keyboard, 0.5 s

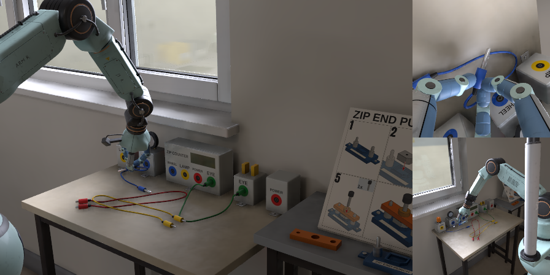R -250 589 1595, -18 90 39, 15 -37 92, 5, tips 0 -16 145, 4 5 144, -5 6 142. Base. Camera 653, -1 30 95, 100 3 0

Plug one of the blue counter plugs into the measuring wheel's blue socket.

> a2 f4 w2 k1 e51 j22 z28
